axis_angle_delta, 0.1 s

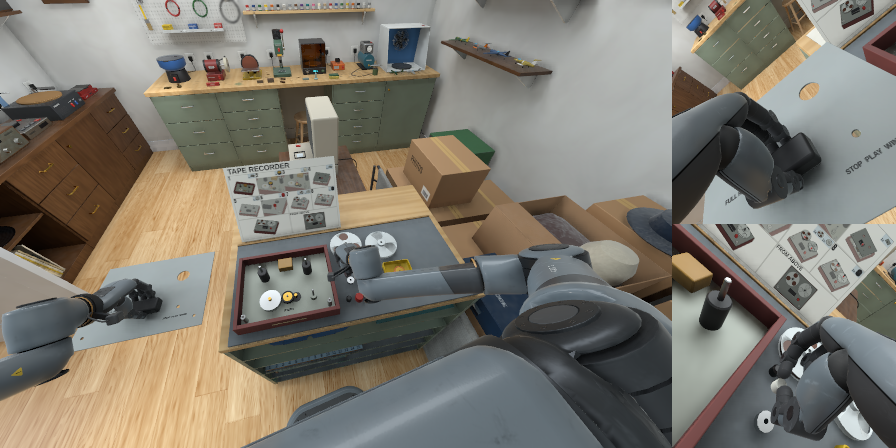R 484 -179 86, 0 1 -100, 100 -5 0, 1, tips 17 32 108, 25 56 109, 6 44 66, -13 41 58. L 516 384 154, -1 0 -100, -99 14 1, 29, tips 17 -24 123, 26 -69 125, 6 -69 124, -15 -69 121. Base. Head -19 49. Camera 125 -25 753, 62 -22 -75, -33 -94 0

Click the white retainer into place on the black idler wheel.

right position: -0.4 4.7 1.3; rotation: 0.00 0.82 0.58 0.1; gripper: 0.0; thumb: 0.2 0.9 -0.4; index: 0.0 -0.8 -0.5; middle: 0.0 0.0 -0.1; ring: 0.0 0.1 -0.1
left position: 0.0 0.0 0.3; rotation: 0.19 -0.98 -0.03 0.4; gripper: 1.4; thumb: 0.7 -4.9 -2.5; index: -0.3 3.2 -1.3; middle: 0.0 1.8 -0.8; ring: -0.2 0.6 -0.2
base: 0.0 0.0 0.0
